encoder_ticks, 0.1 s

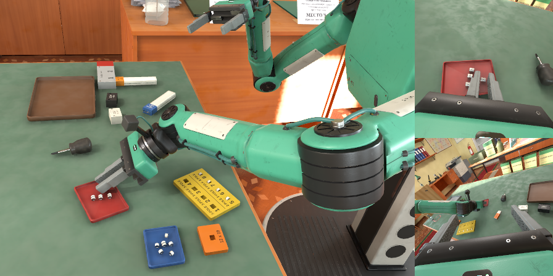R joints 32 23 -13 135 -129 76 22, 547 -104 264, 66 70 -27, 64 -72 -28, 110. L joints 87 35 -110 92 -151 64 98, 768 223 22, 76 20 -61, 25 -97 0, 16. Torso joints 472. Camera 633 820 568, -10 -82 -57, -99 6 10
2412,2310,1901,3579,582,2911,2295,110,3042,2444,793,3097,332,2774,3166,16,472

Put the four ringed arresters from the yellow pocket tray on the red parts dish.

2412,2310,1901,3580,582,2911,2295,110,3051,2449,798,3107,341,2782,3159,16,472
